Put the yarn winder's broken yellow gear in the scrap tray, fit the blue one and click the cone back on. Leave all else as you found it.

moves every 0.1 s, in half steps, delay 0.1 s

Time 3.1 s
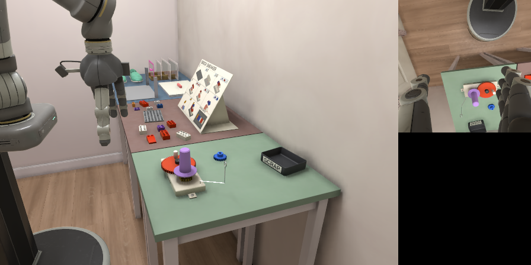C524 R442569420500600500484500599152t500408676i530590678m500590678r470590678e358471464

hold
Ri500503499r500503499
Ri500513494r500513494
Ri500520490r500520490
Ri500528482r500528482
Ri500522485r500522485
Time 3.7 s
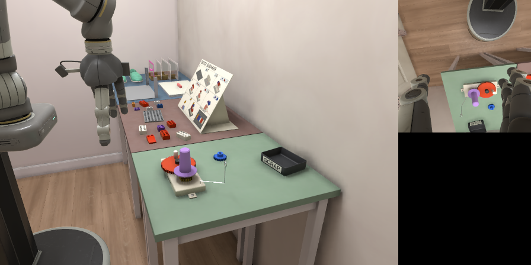C524 R442569420500600500484500599152t500408676i530605672m500590678r470605672e358471464

Ri500515489r500515489
Ri500508494r500508494
hold
Rt500501500m500499500
R506502504t500509500m500491500
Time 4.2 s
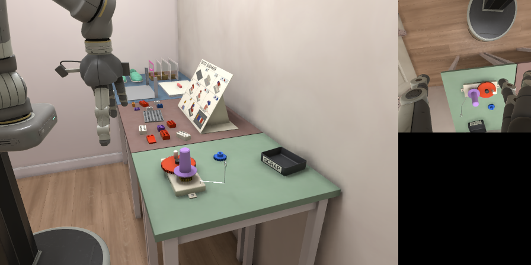C524 R442569420500600500484500599152t500407676i530624657m500590678r470624657e358471464

R516506510500502500500t500512500m500488500
R536514520500506500500t500511500m500489500
R558522529500508500500t500509499m500490499
R573528537500506500500t500508499m500489499
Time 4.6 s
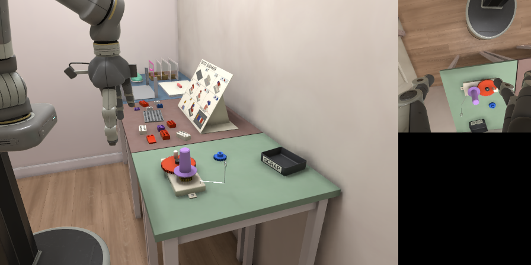C524 R447571423500600500487500599135t500419676i530625657m500577679r470625657e361471463

R577530541500506500500t500507500m500489500
R579532541500508498500t500507500m500488500
R579534541500508498500t500507500m500488500
R579536541500506498500t500508500m500489500
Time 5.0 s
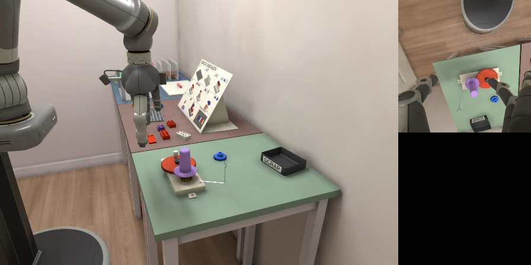C524 R465578432500600500493500600113t500427676i530625657m500564678r470625657e374477459

R579536541500506498500t500508500m500495500
R575538539500508498500t500508500m500496500
R568540535500508498500t500509500m500498500
R550534525498506498500t500503500m500499500
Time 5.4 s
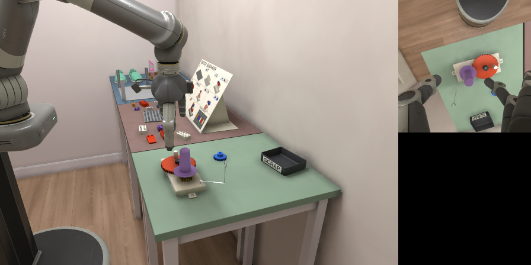C524 R481587441499600500499500600097t500436676i530625657m500556678r470625657e388485458

R528524514498504498500t500506500i500498502m500485499r500498502
R512514506500502498500t500501500i500499500m500499500r500499500
R504508500t500504499m500502500
R502504500t500503500m500500501
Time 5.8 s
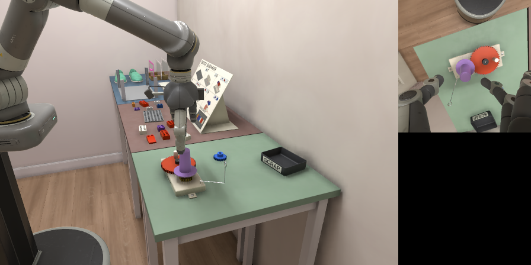C524 R487592444500600500502500600086t500440676i530623659m500549678r470623659e395490458

Ri500505496m500504500r500505496
Ri500505496r500505496
Rt500501500
Ri500503497r500503497
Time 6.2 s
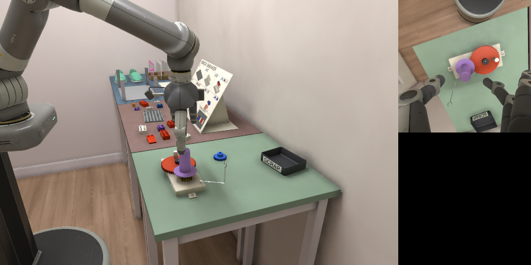C524 R488592444500600500501500600087t500443676i530623659m500554678r470623659e395490458

hold
hold
R502510502t500504500m500495500
R504522504t500511500m500488500
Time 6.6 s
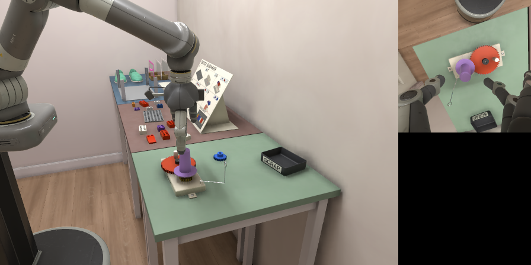C524 R488592444500600500501500600088t500443676i530625657m500554678r470625657e395490458

R506536504t500511500m500488500
R506546502t500511500m500488500
R504552502t500512500m500488500
R502550502t500512500m500488500
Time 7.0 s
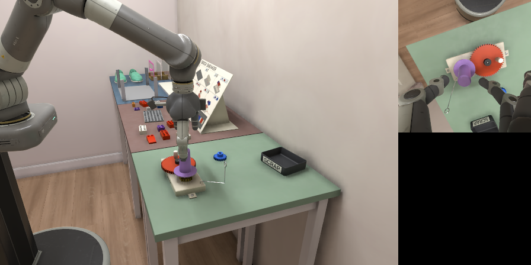C524 R489601445500600500501500600064t500454676i530625657m500541678r470625657e398493457

R502538502t500512500m500488500
R500526500t500513500m500488500
R500512500t500513500m500488500
Rt500513500m500488500
